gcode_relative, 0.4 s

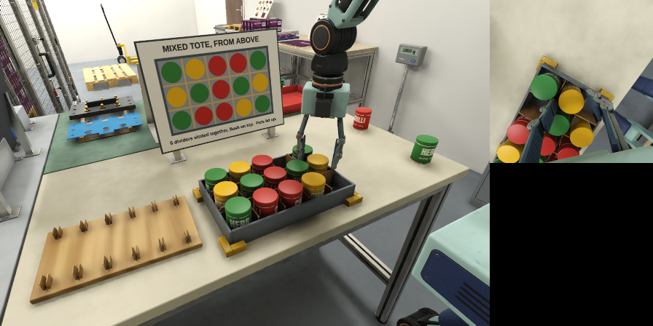R 436 49 80, 0 0 -100, -70 -71 0, 68. Base. Camera -17 454 436, 77 -35 -53, -43 -90 -4

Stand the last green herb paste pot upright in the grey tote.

G91 G1 X-6.5 Y-38.1 Z41.7
